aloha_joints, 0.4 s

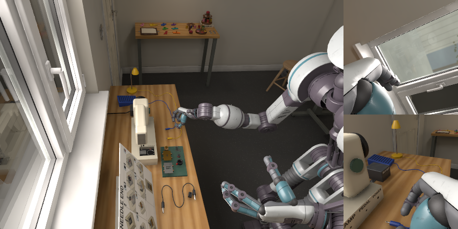R joints 17 21 5 114 -13 -77 92, 646 -457 81, 54 8 -84, 18 -98 2, 11, tips 24 36 133, 26 80 135, 9 54 93. L joints 28 42 28 135 78 -63 99, 574 308 591, 37 -93 6, -90 -33 28, 119, tips 21 14 152, 30 -130 154, 6 -130 154. Torso joints 502. Base. Camera 858 675 1136, -13 -75 -65, -99 12 5
[0.485, 0.737, 0.485, 2.349, 1.362, -1.092, 1.733, 1.00, 0.021, 0.014, 0.152, 0.030, -0.130, 0.154, 0.006, -0.130, 0.154, 0.302, 0.363, 0.081, 1.990, -0.232, -1.351, 1.609, 0.09, 0.024, 0.036, 0.133, 0.026, 0.080, 0.135, 0.009, 0.054, 0.093, 0.502, 0.000, 0.000, 0.000]

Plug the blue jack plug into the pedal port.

[0.484, 0.737, 0.485, 2.349, 1.363, -1.092, 1.732, 1.00, 0.021, 0.013, 0.152, 0.030, -0.130, 0.154, 0.006, -0.130, 0.154, 0.331, 0.340, 0.055, 1.916, -0.299, -1.389, 1.630, 0.09, 0.025, 0.036, 0.133, 0.026, 0.080, 0.135, 0.009, 0.054, 0.093, 0.502, 0.000, 0.000, 0.000]
